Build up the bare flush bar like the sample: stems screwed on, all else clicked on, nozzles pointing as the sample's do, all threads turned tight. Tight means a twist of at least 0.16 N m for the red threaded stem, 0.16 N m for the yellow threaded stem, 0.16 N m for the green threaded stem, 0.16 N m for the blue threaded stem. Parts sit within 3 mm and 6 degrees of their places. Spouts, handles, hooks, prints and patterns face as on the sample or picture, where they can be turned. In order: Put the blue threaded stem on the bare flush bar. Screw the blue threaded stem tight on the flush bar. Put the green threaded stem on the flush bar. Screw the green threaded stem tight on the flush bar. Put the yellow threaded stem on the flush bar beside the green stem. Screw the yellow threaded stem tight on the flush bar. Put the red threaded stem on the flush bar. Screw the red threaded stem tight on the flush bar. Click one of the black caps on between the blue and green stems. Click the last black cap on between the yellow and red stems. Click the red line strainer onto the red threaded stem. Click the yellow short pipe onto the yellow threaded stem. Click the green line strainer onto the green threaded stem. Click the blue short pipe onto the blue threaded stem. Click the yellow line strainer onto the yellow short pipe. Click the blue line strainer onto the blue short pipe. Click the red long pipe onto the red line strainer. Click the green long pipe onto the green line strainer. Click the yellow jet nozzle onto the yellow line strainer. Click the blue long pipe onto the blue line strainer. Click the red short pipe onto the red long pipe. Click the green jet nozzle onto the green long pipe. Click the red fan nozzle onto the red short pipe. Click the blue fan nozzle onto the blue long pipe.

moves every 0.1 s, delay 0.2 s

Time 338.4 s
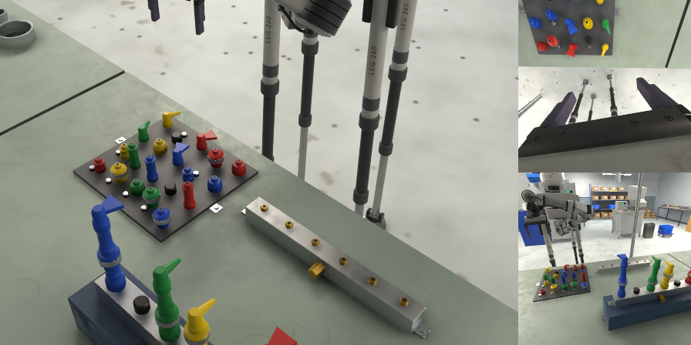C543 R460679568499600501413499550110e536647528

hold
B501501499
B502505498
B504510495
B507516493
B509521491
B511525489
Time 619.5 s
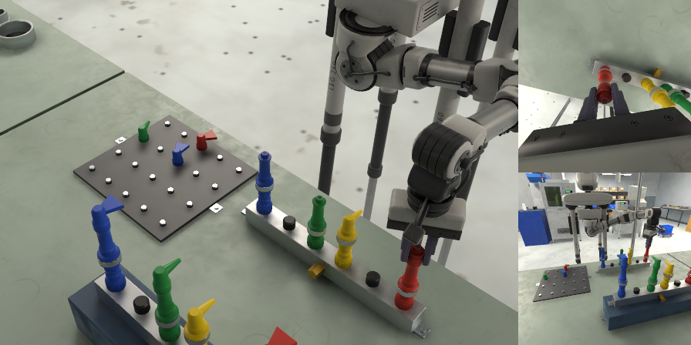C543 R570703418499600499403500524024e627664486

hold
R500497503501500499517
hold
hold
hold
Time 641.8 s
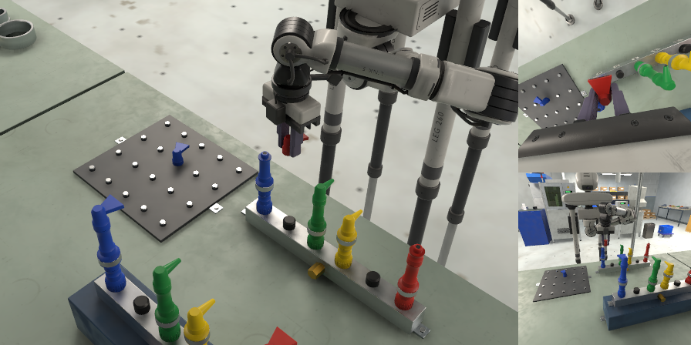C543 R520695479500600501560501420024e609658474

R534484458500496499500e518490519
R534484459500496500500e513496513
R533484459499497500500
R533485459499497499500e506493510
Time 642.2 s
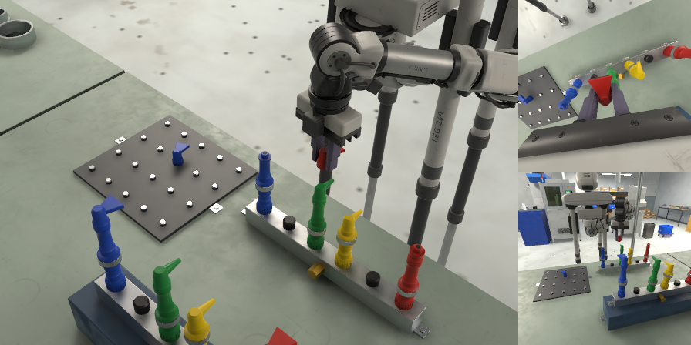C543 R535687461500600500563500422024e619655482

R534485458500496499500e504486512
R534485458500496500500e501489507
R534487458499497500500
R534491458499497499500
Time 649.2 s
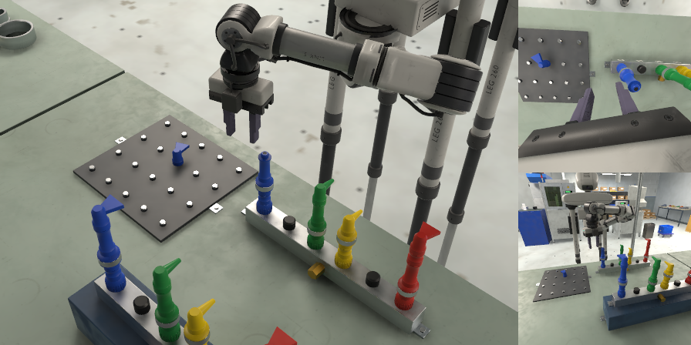C543 R496694489500600500589500454040e581650466

R463517536500496501500e447512496
R464520534500496501500e450509500
R465524532500496501500
R468527531500496501500
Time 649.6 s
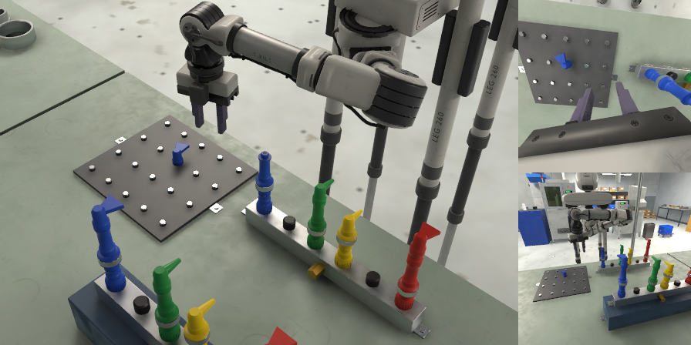C543 R479701504500600500591500458040e558654463

R471531528500497501500
R475535523500497500500
R481540518500497500500
R487538512500497501500
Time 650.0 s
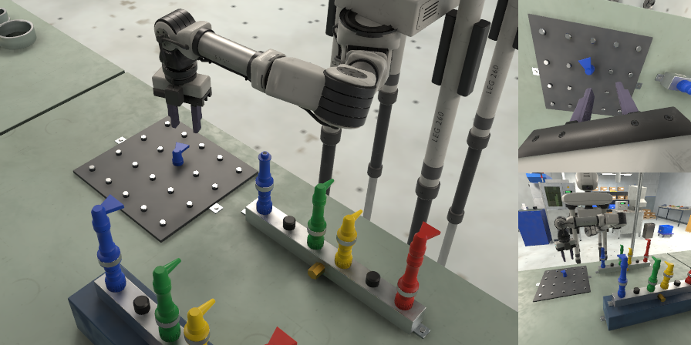C543 R467711516500600500593500463040e539656466

R494530506500498501500
R498519502
hold
R500502500
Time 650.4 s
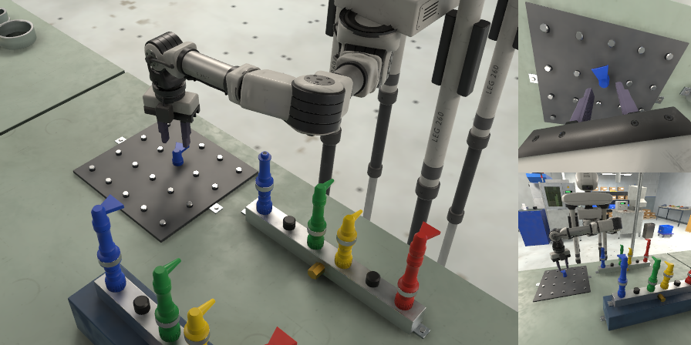C543 R459728523500600500595500468040e529661468

hold
R500500500500499500500
hold
hold
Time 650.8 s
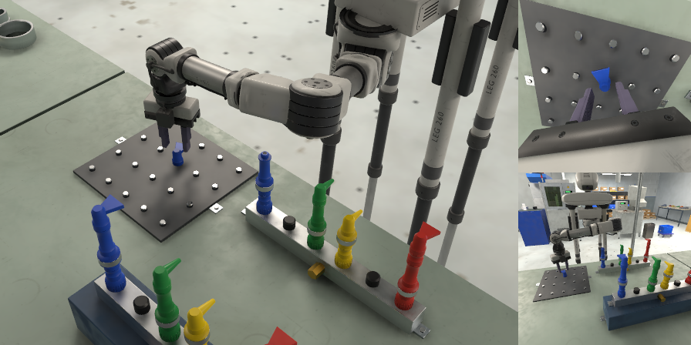C543 R459730523500600500595500468040e529662467

R500507500500501500500
R500515500500502500500
R500519500
R500519501
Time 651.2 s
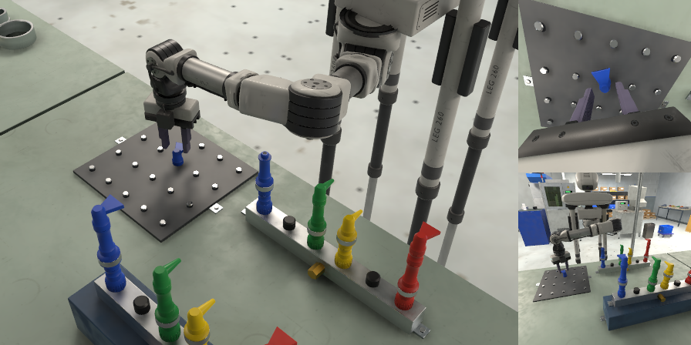C543 R459732523500600500595500468040e529662467

R500515500
R500510500
hold
hold
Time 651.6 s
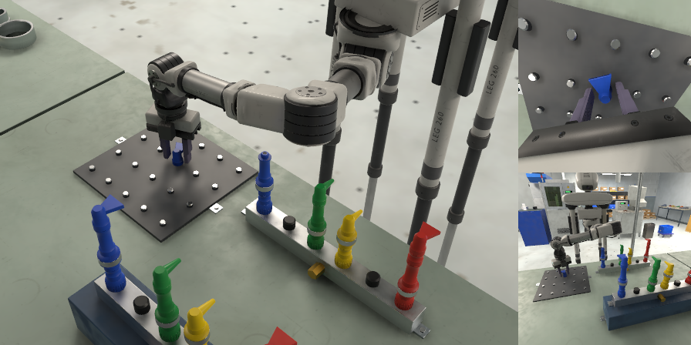C543 R459739523500600500594500467040e527666467

R500500500
R500500500500500500460
hold
hold
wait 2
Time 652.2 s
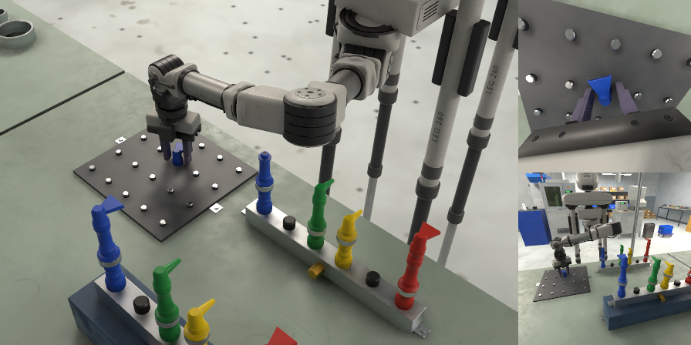C543 R459740523500600500594500467040e527666467

hold
R500495500e501501499
R500486500
R502475498500501500500
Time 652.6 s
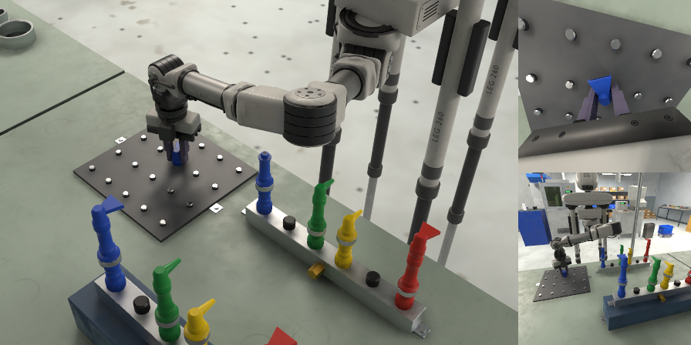C543 R459740523500600500594500467024e527666467

R505464495500504500500
R510458490500506500500
R516457485500507499500
R521458480500507499500
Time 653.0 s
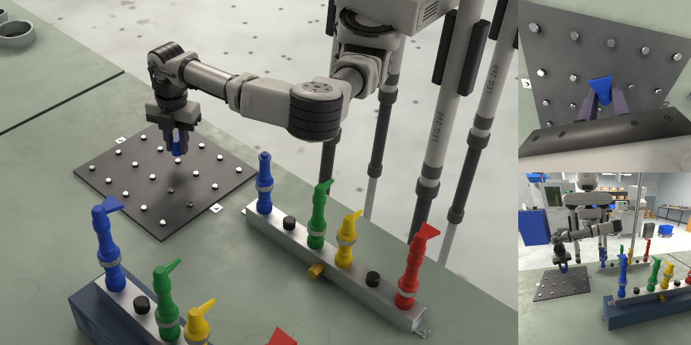C543 R460730523500600500594500465024e530662467

R525461476500506500500e536491493
R527464474500506500500e538496492
R529467473500507499500
R530469472500507499500
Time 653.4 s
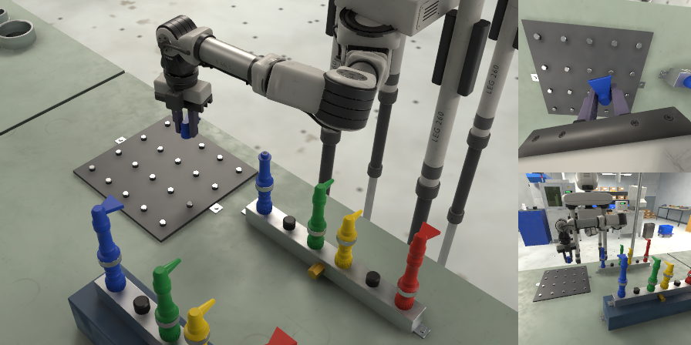C543 R469712514499600500590500456024e544656464

R531471471500507499500
R531472470500507499500
R531473470500506499500
R532473470500506499500e534506500
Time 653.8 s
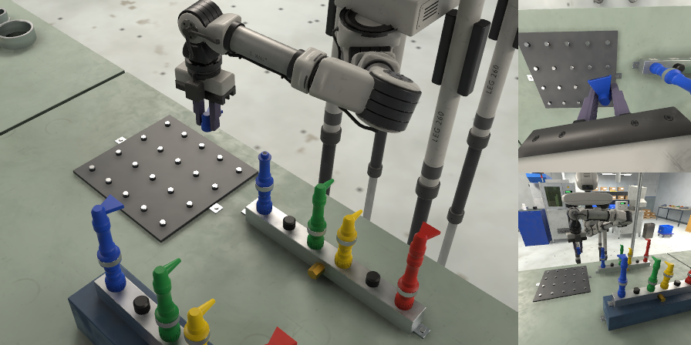C543 R482698502500600500584500446024e561655462

R532474469500507500500e537499505
R532475469500507500500e539491510
R532476470500506499500e535491511
R528481474500505499500e530490512
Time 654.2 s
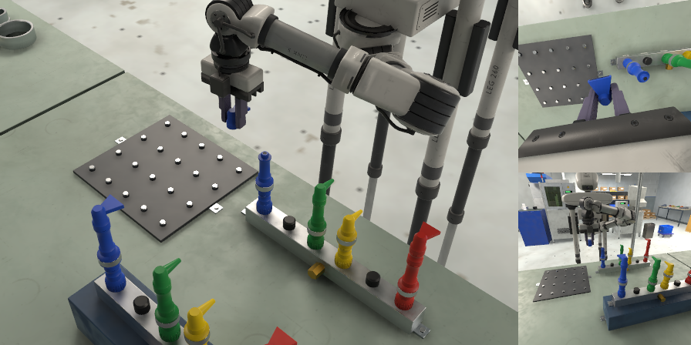C543 R495686489499600500578500438024e577656463

R520489479500504500500e524491511
R513495488500503500500
hold
R501500499
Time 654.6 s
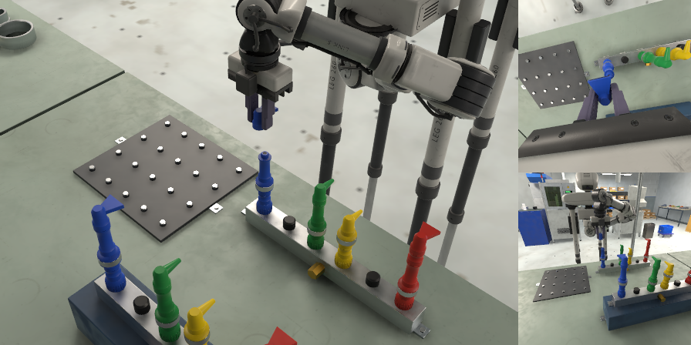C543 R507678478500600500573500432024e591652468

hold
hold
R500509501
R500518501
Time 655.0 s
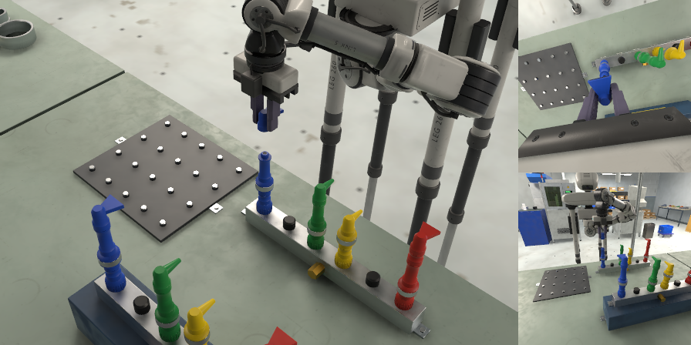C543 R509678477500600500572500431024e592652468

R500526501
R500530501
R500526500
R500518500
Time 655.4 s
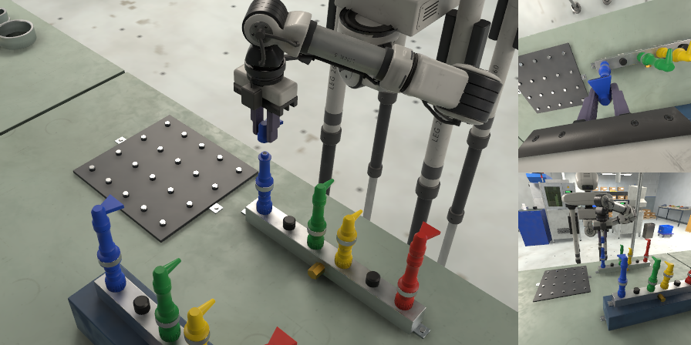C543 R509686477500600500573500431024e593655468

R500512500
R500510500
R500509500
R500510500
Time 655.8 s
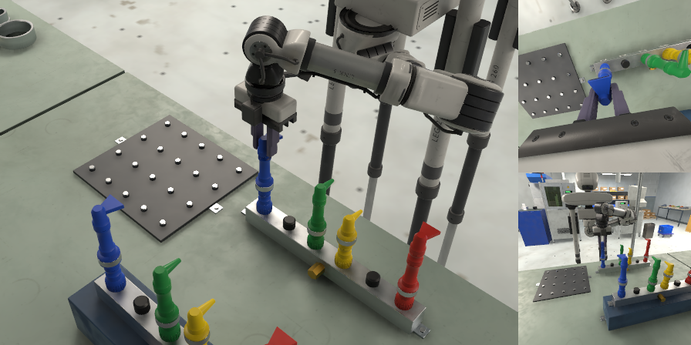C543 R509694477500600500572500431024e595659466

R500513500
R500514500
R500512500
R499512500501501499500
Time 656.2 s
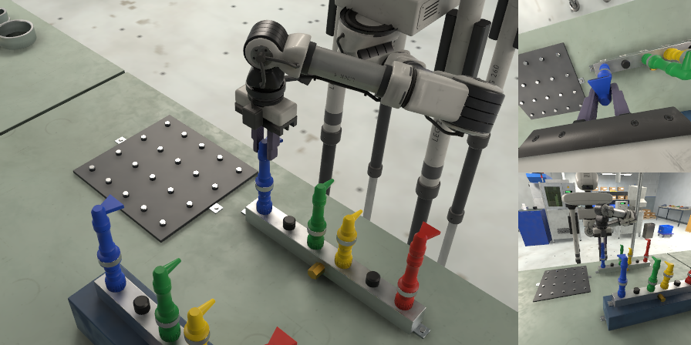C543 R509696477499600499573500431024e595660466

hold
hold
R500508501
R500505501
R500501501
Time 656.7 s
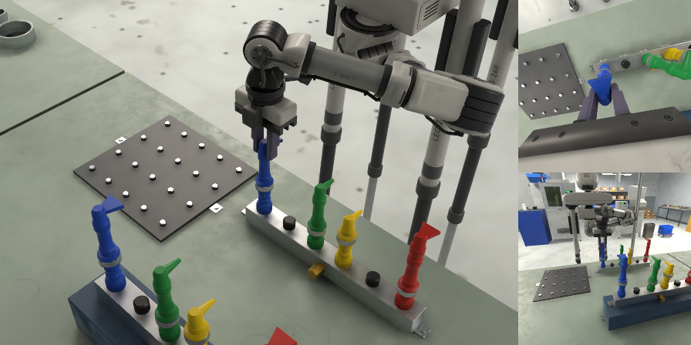C543 R509696477499600499572500431024e595660466

R500498501
hold
hold
R500498502500500500516
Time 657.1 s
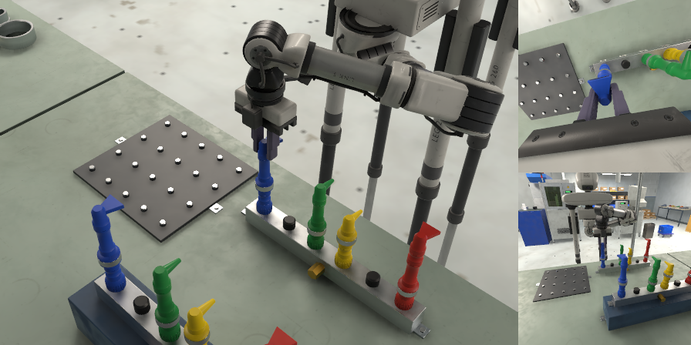C543 R509695477500600500572500431024e595660466

hold
R500498501
hold
hold
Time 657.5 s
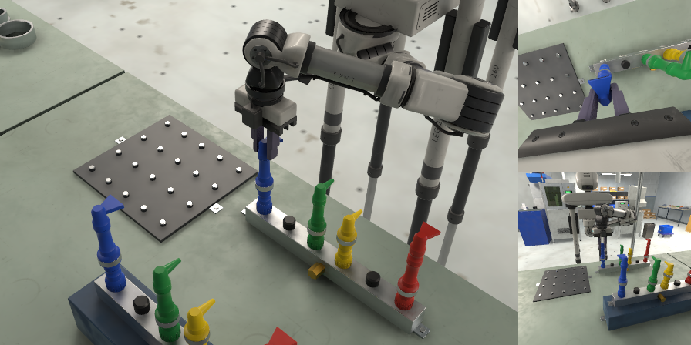C543 R509695478500600499572500431024e595660466

hold
R500494500
R500484500
R501475501
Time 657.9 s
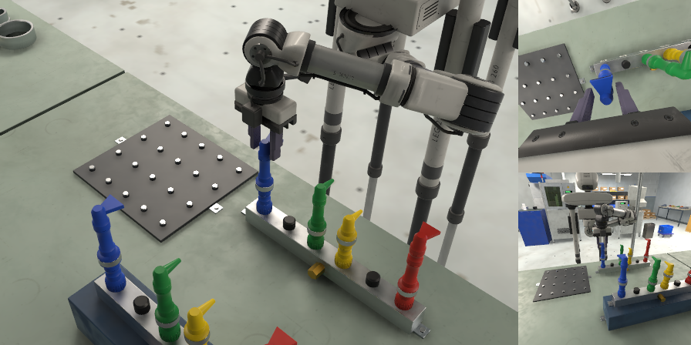C543 R509695478500600500572500431040e595659466

R501468502
R509469509
R520477521
R530486531
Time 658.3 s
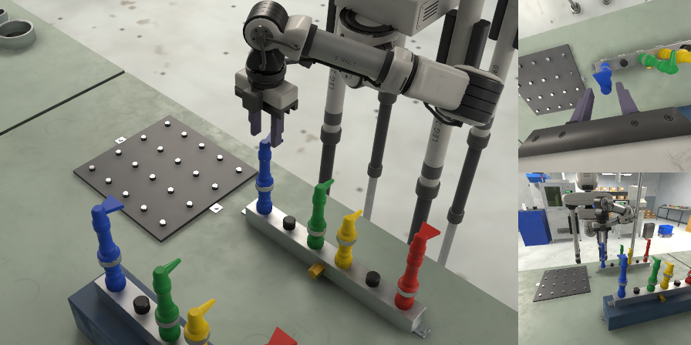C543 R509685478500600500572500431040e594655468

R535492536e526501512
R532496533
R525499526
R516500517
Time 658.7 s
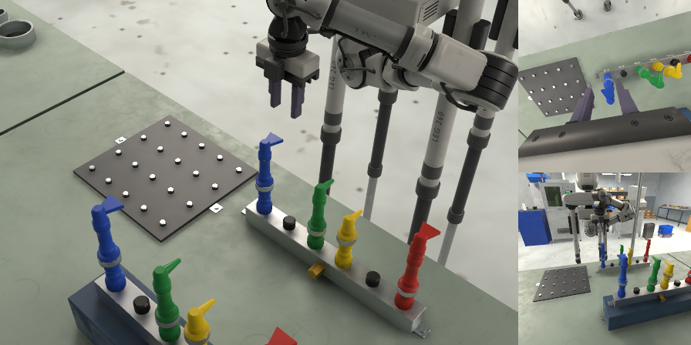C543 R520678490500600499572500431040e602652473

hold
R501501501
hold
hold
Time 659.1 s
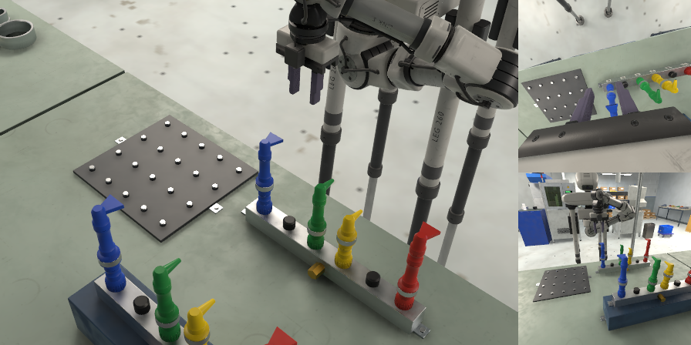C543 R528677498500600499572500431040e608653476

hold
hold
R500500500
hold
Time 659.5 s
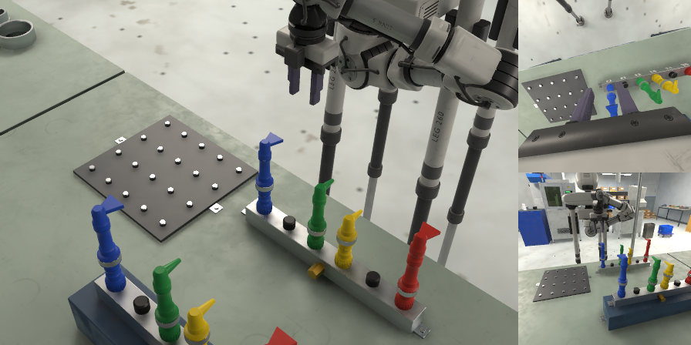C543 R528678498500600500572500431040e608653476

hold
hold
hold
hold
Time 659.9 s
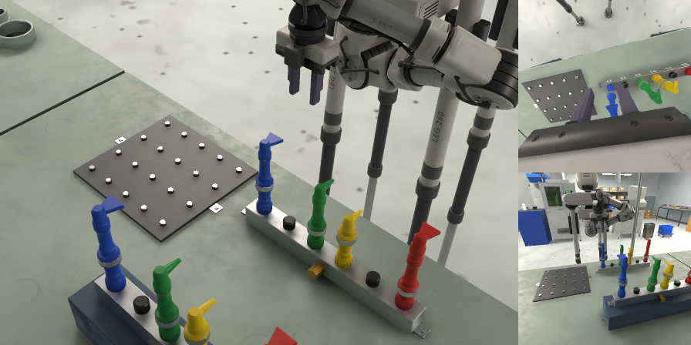C543 R528678498500600500572500431040e608653476

done
